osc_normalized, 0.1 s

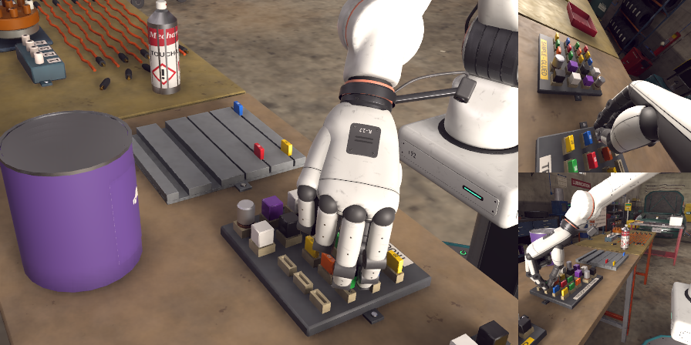R 600 286 39, 8 -1 -100, 66 75 5, 0, tips 24 61 175, 34 73 177, 7 75 177, -15 61 79, -31 59 72. Base. Camera 1001 733 532, -43 -74 -52, -87 50 2

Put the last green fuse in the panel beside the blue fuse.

[0.000, 0.000, 0.000, 0.000, 0.000, 0.000, 1.00, -0.007, -0.005, 0.005, 0.000, 0.000, 0.000, 0.000, 0.000, 0.000, 0.000, 0.000, 0.000, 0.000, 0.000, 0.000, 0.000, 0.000, 0.000]
